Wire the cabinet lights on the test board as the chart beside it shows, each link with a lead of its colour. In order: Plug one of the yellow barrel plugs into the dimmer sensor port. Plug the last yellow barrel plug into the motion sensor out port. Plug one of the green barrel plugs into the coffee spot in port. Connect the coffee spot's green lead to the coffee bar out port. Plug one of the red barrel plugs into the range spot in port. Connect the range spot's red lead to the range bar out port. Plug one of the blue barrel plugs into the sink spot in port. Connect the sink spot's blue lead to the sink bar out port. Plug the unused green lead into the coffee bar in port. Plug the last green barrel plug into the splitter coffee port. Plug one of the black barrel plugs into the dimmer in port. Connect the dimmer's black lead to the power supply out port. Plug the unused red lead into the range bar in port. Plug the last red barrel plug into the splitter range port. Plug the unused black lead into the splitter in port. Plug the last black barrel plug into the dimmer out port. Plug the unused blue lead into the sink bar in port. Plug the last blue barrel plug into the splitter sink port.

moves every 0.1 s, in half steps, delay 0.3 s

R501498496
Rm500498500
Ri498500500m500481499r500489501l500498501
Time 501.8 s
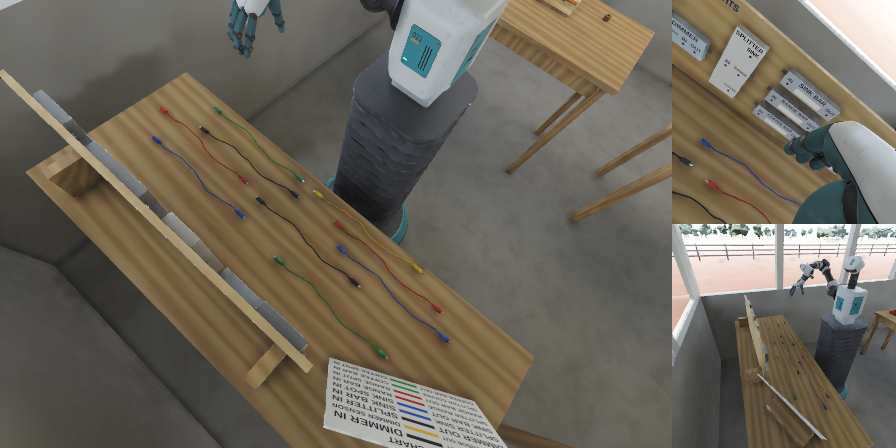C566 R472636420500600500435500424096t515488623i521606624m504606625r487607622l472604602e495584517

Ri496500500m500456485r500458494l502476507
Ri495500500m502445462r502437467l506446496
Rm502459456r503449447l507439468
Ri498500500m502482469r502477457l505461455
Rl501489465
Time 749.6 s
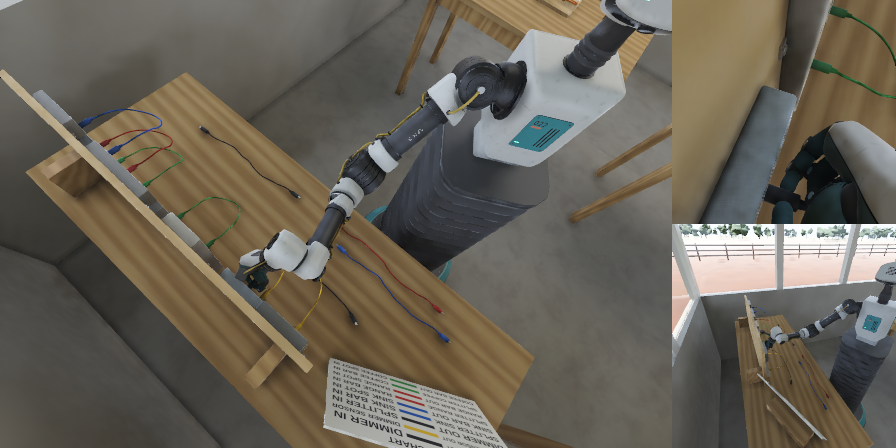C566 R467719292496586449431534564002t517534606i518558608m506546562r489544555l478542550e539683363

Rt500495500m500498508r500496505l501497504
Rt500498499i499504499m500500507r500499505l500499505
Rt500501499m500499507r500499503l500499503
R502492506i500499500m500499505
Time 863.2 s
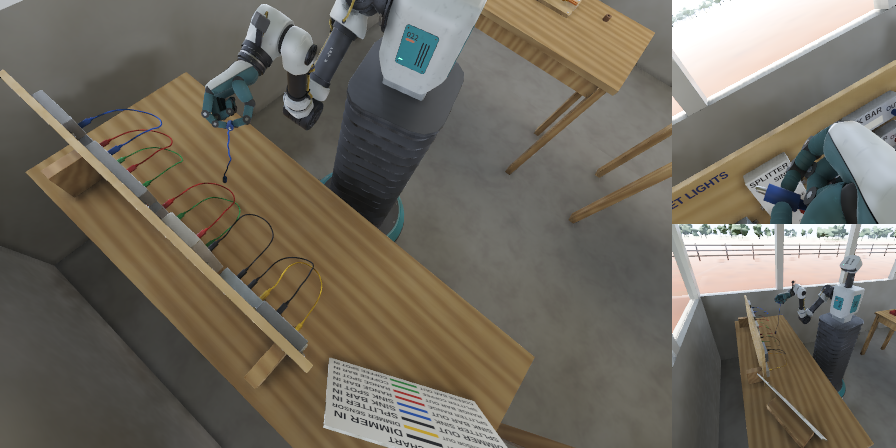C566 R459639357513553416401500485002t518534606i518558608m507545563r490543556l478541551e496690421

hold
hold
hold
Rt501504498
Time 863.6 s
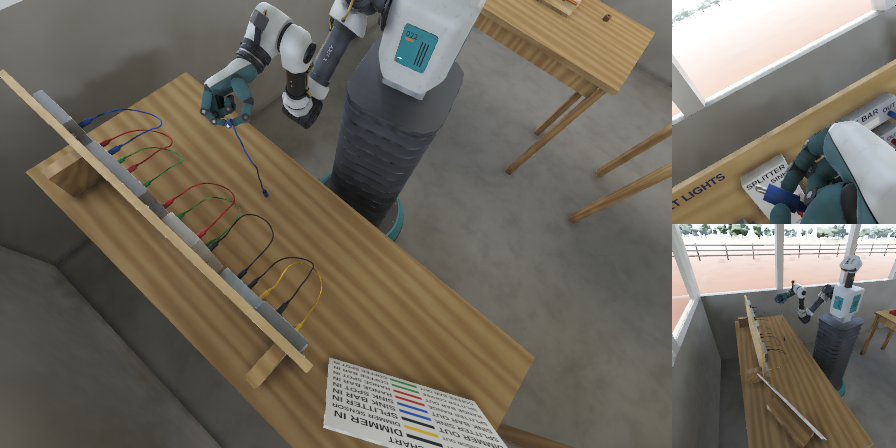C566 R459639358513553416401500485003t518533607i519557607m507545563r490543556l478541551e495690421

hold
hold
hold
R504504500
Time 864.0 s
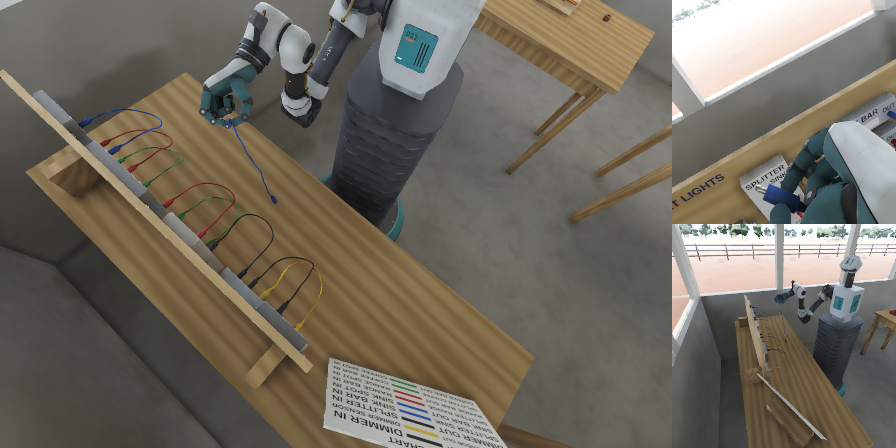C566 R459639358513553416401500485003t518533607i519557607m507545563r490543556l478541551e495691422

R504516500503502501500
R504532500503506501500
R505548497506508501500t500504497i500497499
R504562495507508500500
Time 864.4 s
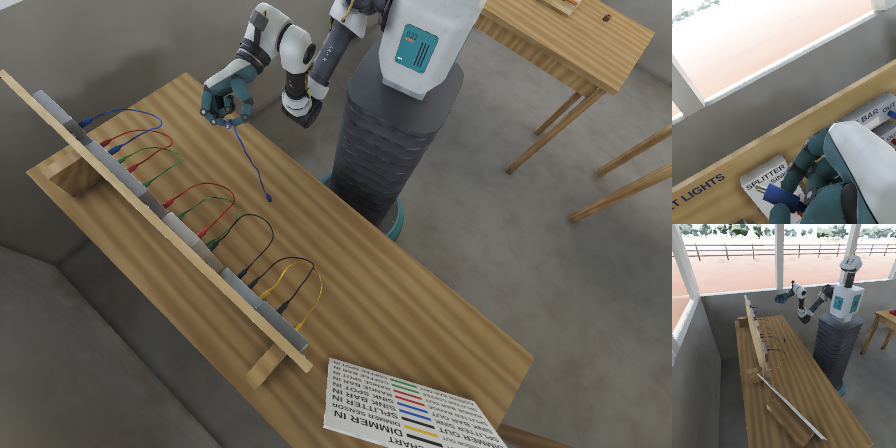C566 R459641358513553416401500485003t518533607i519557607m507545563r490543556l478541551e497692422

R501568494509510499500
R491564496511516498500
R479554496514520496500
R465546496518524491500
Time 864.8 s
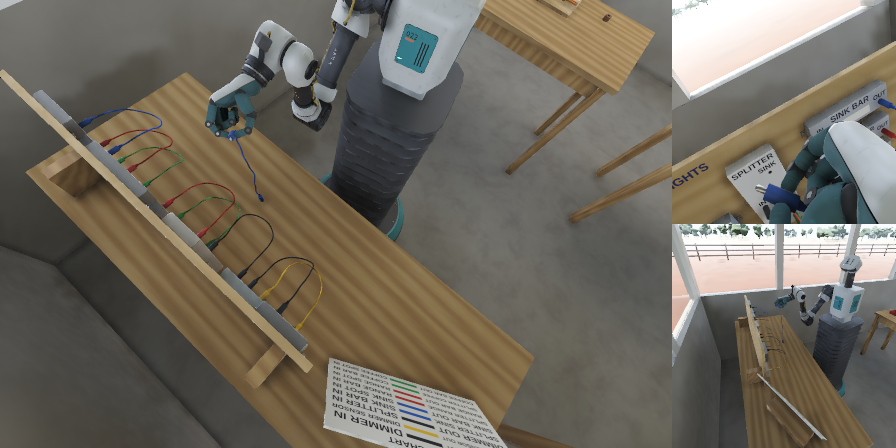C566 R459653357508557418400501490002t518533606i518558608m507545563r490543556l478541551e508698425

R453538496520528487500
R446534496521530485500
R446532496520528483500i501494497
R444532497517528482500i501495498
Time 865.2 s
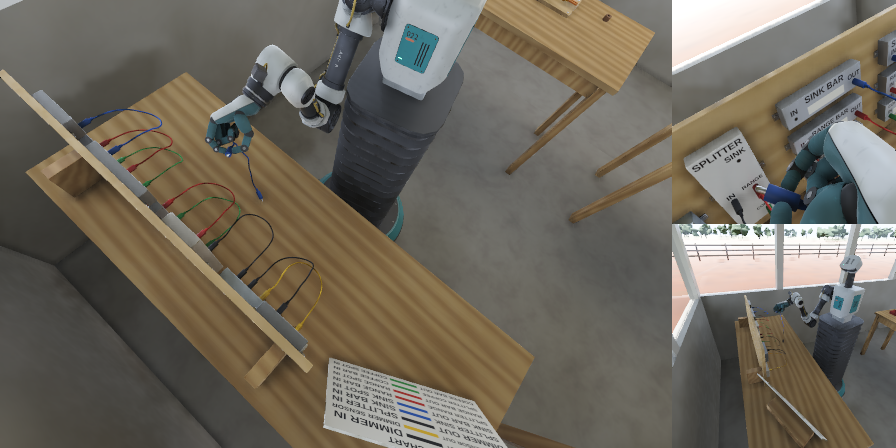C566 R452665356499566425400506507002t518534606i518558608m507545563r490543556l478541551e509698423

R444532497516528481500
R444532497515528479500
R444532497515528479500i501494497
R444532497513526480500t500504498
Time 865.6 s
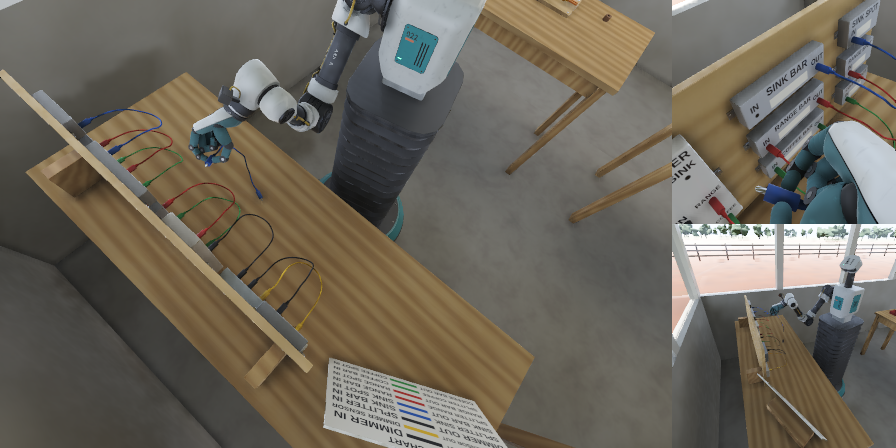C566 R439674356494576435406517529002t518534606i518558608m507545563r490543556l478541551e501692419

R442530498512526478500t501503499m500501499
R450528498509522480500t500504498r500500499
R457524498506518482500t501505498i502493496
R471516499504514488500t500504498i501494496
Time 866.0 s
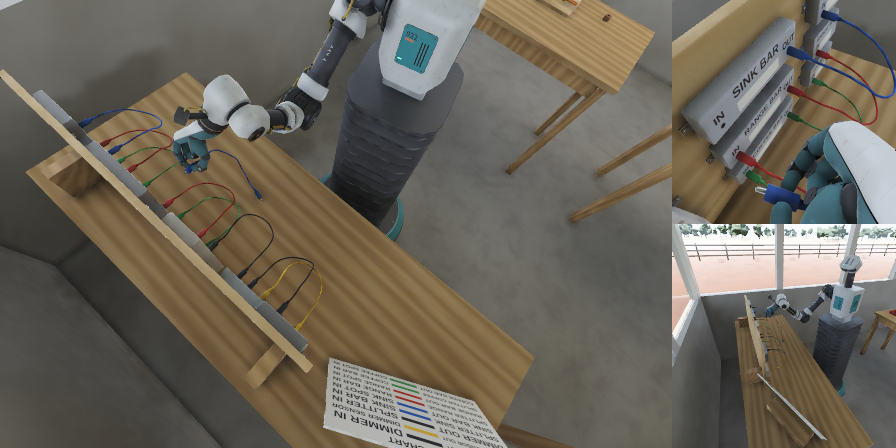C566 R426682355495584445417527549002t518534606i518558608m507545563r490543556l478541551e491684415

R484506501503508493500t500505498i501493496
Rt501504498i501494497
R501496502t501502499i501496498
R504496502500500500500m500499501
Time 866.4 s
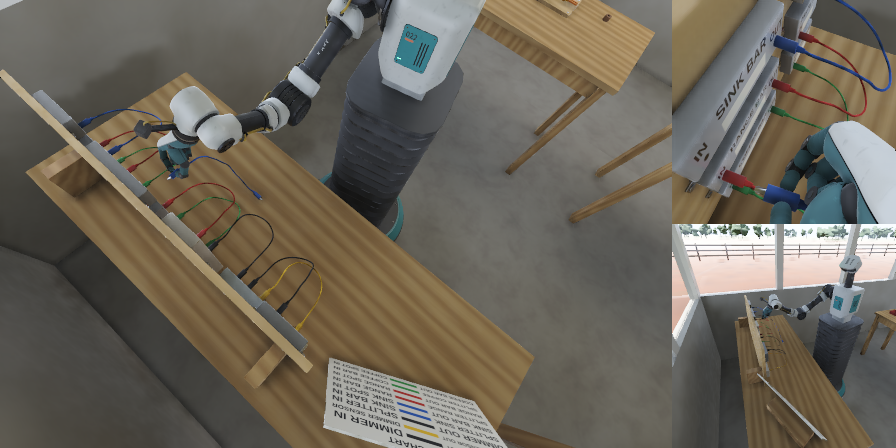C566 R417687355498586450428534561002t518534606i519557608m507546562r490543556l478541551e486677413

Rt500502499
R503496501r500500501
R501496497t500503498i501495497
R499496494r500501500
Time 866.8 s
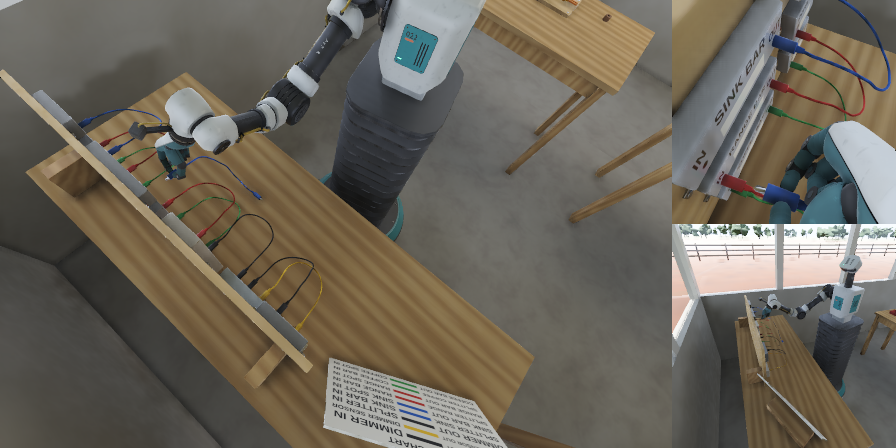C566 R417688355499587450429534561002t519534606i519558608m507545563r490543556l478541551e486677413

R493496488500502500500
R483496480t500503499m500501499
R480494475500504500500
R479494473
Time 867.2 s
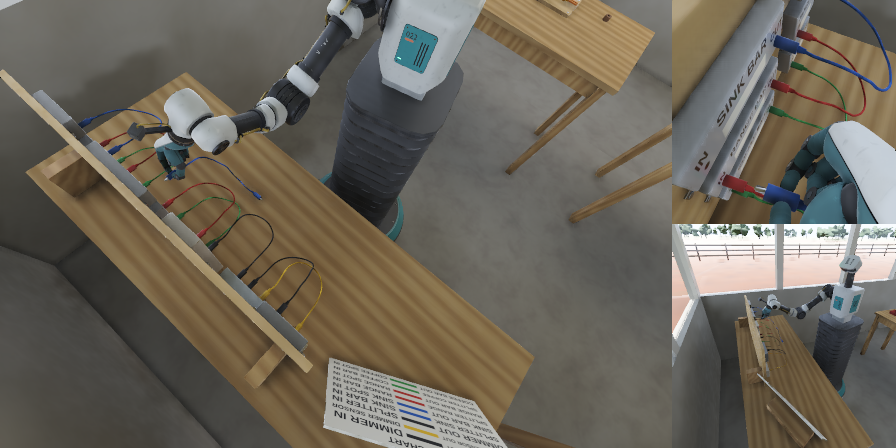C566 R416688354499587450429534561002t519534606i519558608m507545563r490543556l478541551e486675412

R483496476500504500500
R486496481
R491494485501502502500
R494494490501502502500
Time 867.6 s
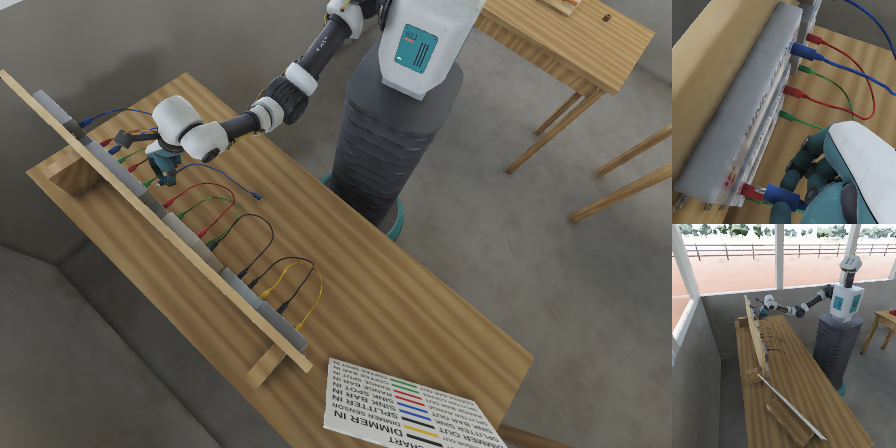C566 R411688348498587450430534563003t518534606i519558608m507546562r490543556l478541551e484668407

R499496494500502500500
R500496496t501504498i501494497
R500496496t501505497i501493496
R500496496t501506497i501492495
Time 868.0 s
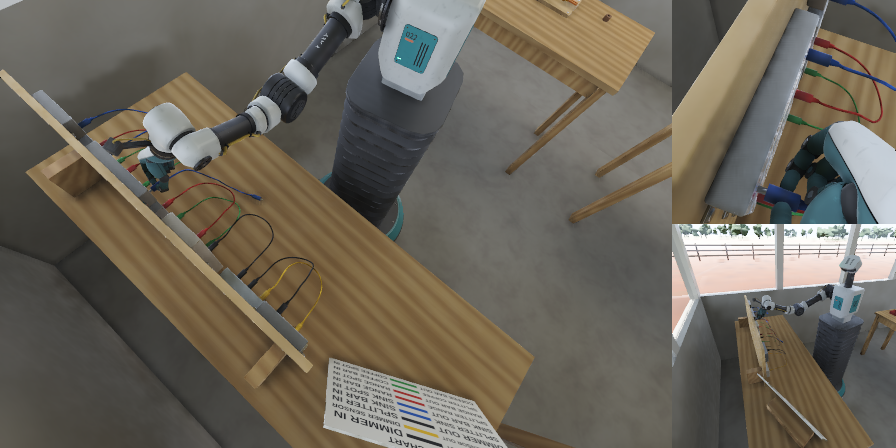C566 R408687346497587451432534565003t518534606i519558608m507546562r490543556l478541551e484664404

Rt502507497i502491495
Rt502508497i502490495
hold
R502496496498500501500i501489494
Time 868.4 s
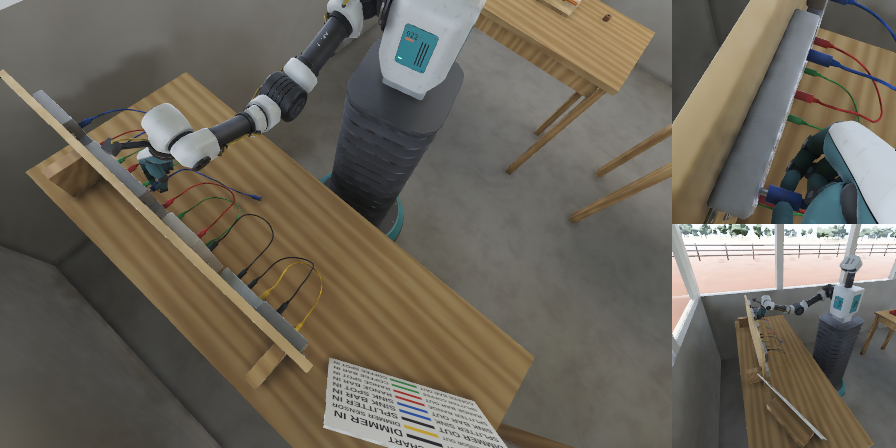C566 R408688345497587451432534565002t517534605i518558607m507546562r490543556l478541551e484663404

Rt503513494i502486492m500499501
R500496493500502500500t504520488i504480486r500499500
R496496490502506499500t504521487i504479485
R493494485503508498500t504523487i505478485
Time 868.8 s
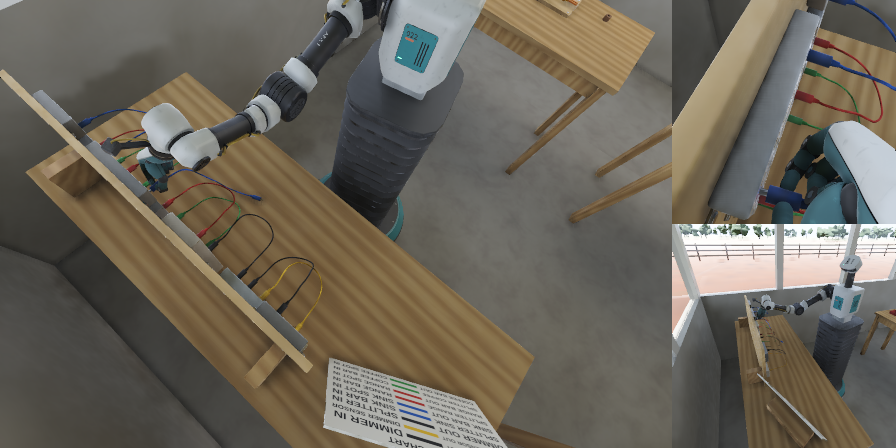C566 R408687345497587451432534565002t517534606i519557607m507545562r490543556l478541551e484664404

R491494482503510498500r500501499
R490494480502510499500i505478484m500501499
R490496480500508500500t505522486
R495498484
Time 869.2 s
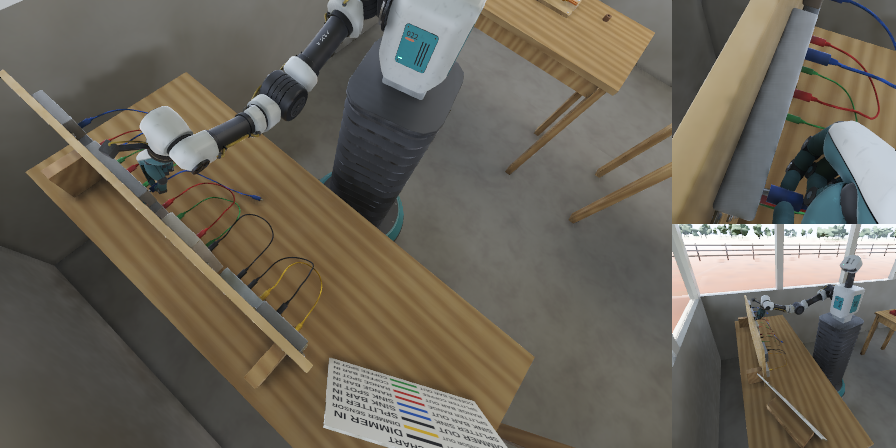C566 R408687344495588453436534569001t515535605i518557608m507545563r490543556l478541551e484658401

hold
hold
R496498490498494501500
R500498496497488502500
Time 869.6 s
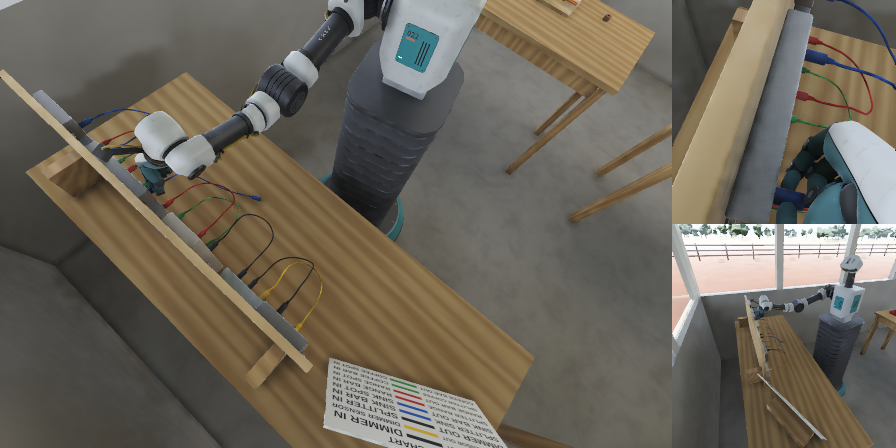C566 R407687343493588454440533572001t514536605i518558608m507546562r490543556l478541551e484654399

R503498501497484502500
R505498504497484502500
R506498506497490502500
R506496506498494501500
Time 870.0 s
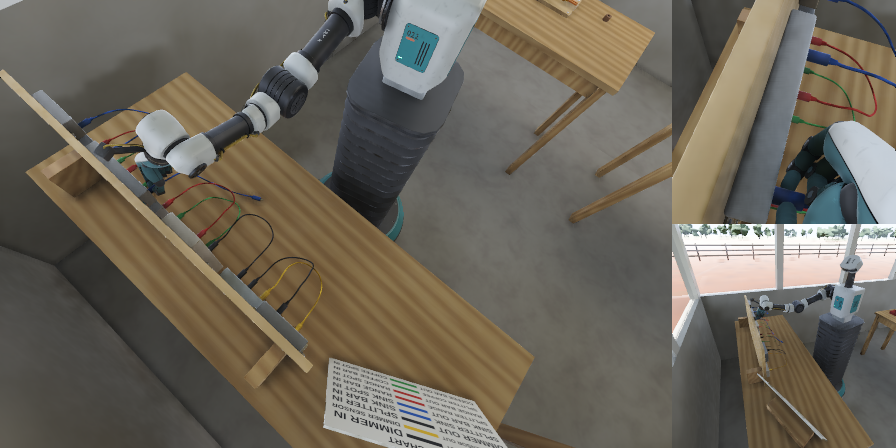C566 R407687343495588452436534569001t515536606i518558608m507546562r490543556l478541551e484659402

hold
hold
R503496501
R502496499t503517489i504482489
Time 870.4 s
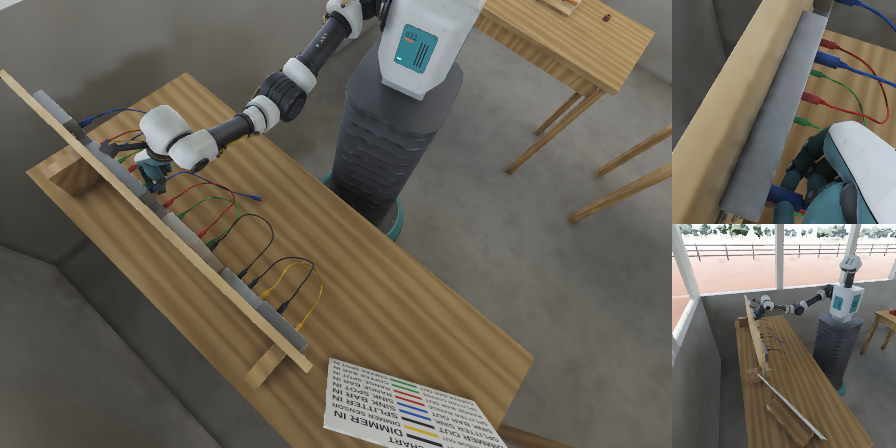C566 R407688344497587450431534564001t516535606i518557608m507546562r490543556l478541551e484663404

Rt501506497i501493497
Rt500499500i500501500
Rt500497501i500503500
Rt500495501i500505500
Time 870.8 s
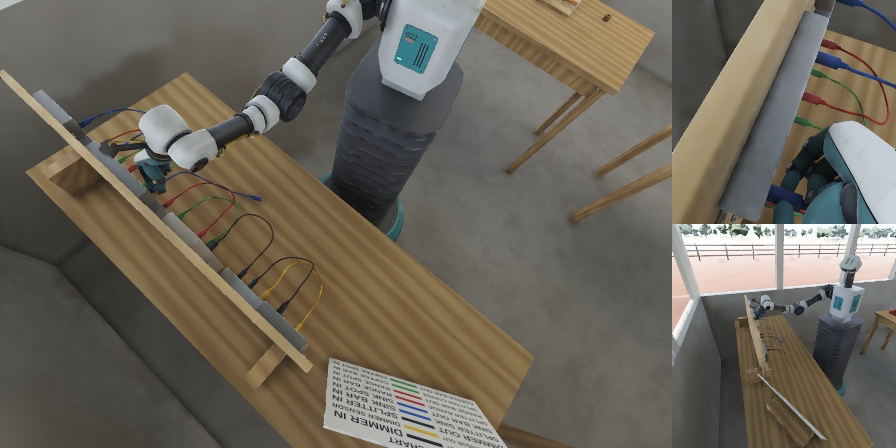C566 R407688344497587450431534564001t516535606i518557608m507546562r490543556l478541551e484662403

Rt500491501i499509500m500499505r500498503l500499502
Rm500499506r500499503l500498505
Rt501498499i499504499m500500506r500498506l500499504
Rm499500506r500499503
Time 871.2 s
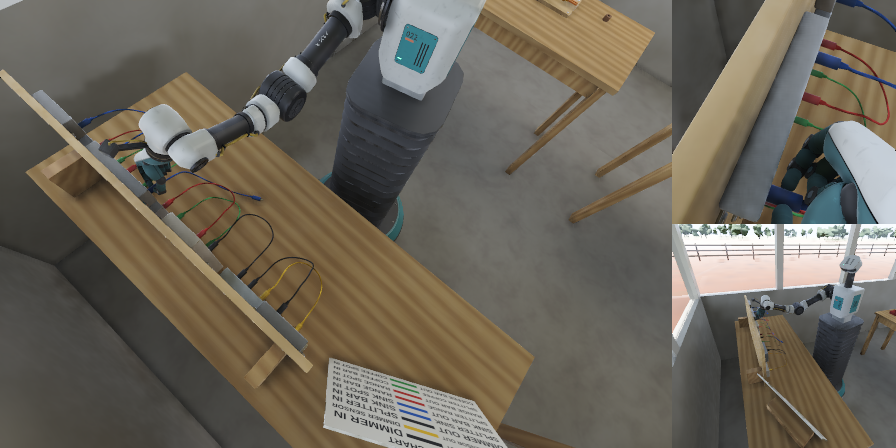C566 R407688344497587450431534563008t516531607i518562608m507545563r490543556l478541551e484662403

R503492505i500499500m499499505l501500502
R503486508m500499504r500500502
R506478513501498502500
R510472520r500500502l500500502
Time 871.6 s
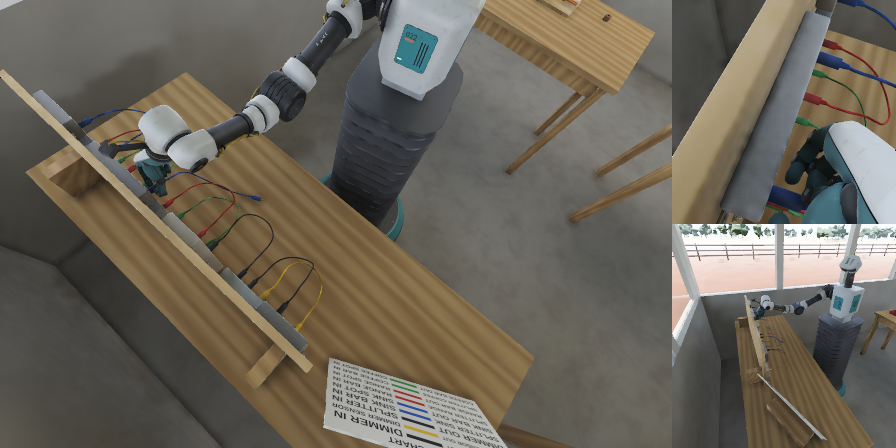C566 R407687344497587450431534563014t517527606i517567607m506544571r490541561l478540556e483662404

R517474527501494506500m500500501r500500502
R527480533502488511500l500500502
R539496540501482513500r500500502
R547504542503478517500
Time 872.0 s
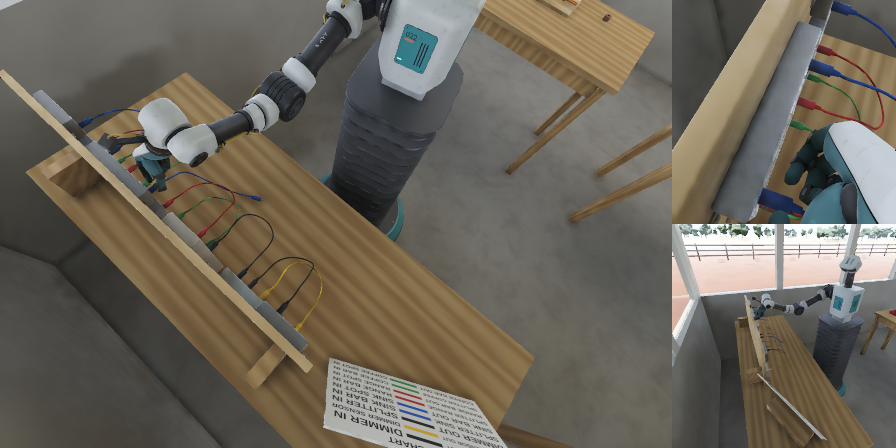C566 R408683347497587451429533563013t517527606i517567608m506544574r490541563l479540558e483666406

R547510539503476517500r500499501
R541508531501480513500
R528506523500486512500
R518502515500492507500
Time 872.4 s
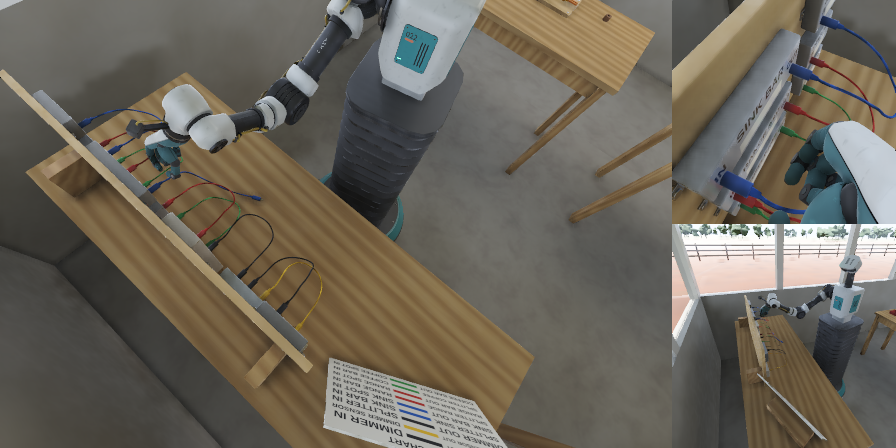C566 R416683355494587452418524552013t517527606i517567608m506543574r490541566l478540559e488681415

hold
R506496501500498500500
hold
hold
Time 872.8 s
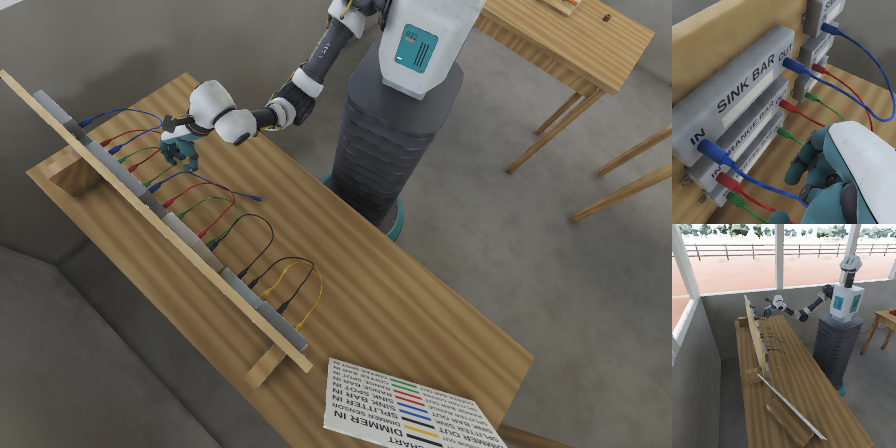C566 R421685360492587451412517545013t517527606i517567608m506543574r490540566l479540559e490687421

R506502506501496502500
R511510507501492502500
R519522512501484502500
R526530515502476503500
